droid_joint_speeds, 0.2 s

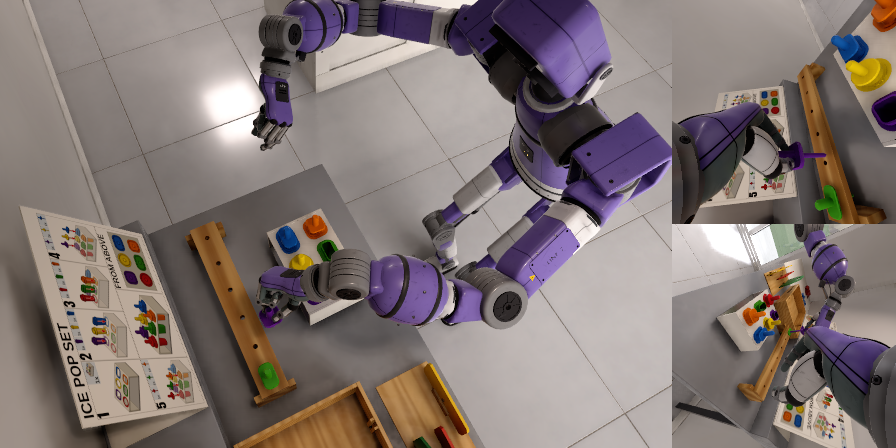R joints 83 57 -35 94 95 -70 -78, 591 -253 243, 61 1 -79, -1 100 0, 15, tips 15 26 124, 15 68 126, 6 44 74, -10 40 66. L joints 94 20 -44 69 50 -65 -45, 726 100 206, 52 24 -82, -41 91 0, 3, tips 15 -33 124, 16 -57 125, 7 -44 65, -10 -41 57. Torso joints 425. Base. Camera 788 426 1234, -23 -38 -90, -89 45 3

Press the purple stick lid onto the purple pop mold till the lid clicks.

[0.00, 0.00, 0.00, -0.01, 0.00, 0.00, 0.00, 0.84, 0.000, 0.000, 0.000, 0.000, 0.000, 0.000, 0.000, 0.000, 0.000, 0.000, 0.000, 0.000, -0.33, 0.33, -0.01, 1.38, -0.26, -0.54, 0.88, 1.00, 0.000, 0.000, 0.000, 0.000, 0.000, 0.000, 0.000, 0.000, -0.007, 0.000, -0.005, -0.005, 0.000, 0.000, 0.000, 0.00]
